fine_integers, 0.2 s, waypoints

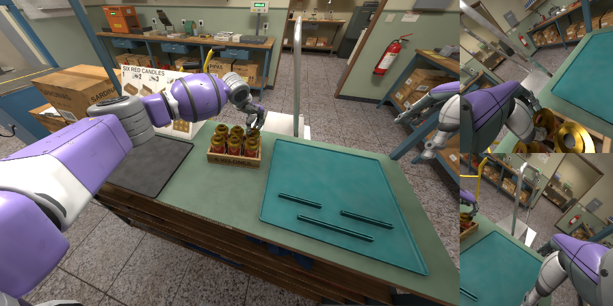R 497 -253 306, 0 0 -100, 100 0 0, 96, tips 15 -12 123, 21 106 124, 4 106 125, -13 107 122. L 654 101 125, 1 0 -100, -92 40 -1, 34, tips 15 -20 124, 25 -70 126, 6 -69 125, -10 -43 56. Base. Camera 139 26 508, 66 23 -72, 32 -95 0
49710,-25292,30648,22235,22163,6,9600,1497,-1205,12306,2110,10566,12423,396,10634,12532,-1253,10670,12162,65391,10066,12513,-17164,26281,-109,3383,1529,-2025,12419,2460,-6960,12556,629,-6857,12522,-995,-4287,5613,0,0,0

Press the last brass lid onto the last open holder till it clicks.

49688,-25320,30674,22233,22161,12,9600,1492,-1200,12307,2113,10562,12425,393,10631,12533,-1256,10666,12164,65392,10065,13013,-17163,26277,-121,4354,1529,-1425,12419,2360,-7760,12556,629,-7757,12522,-995,-4187,6013,3,1,0
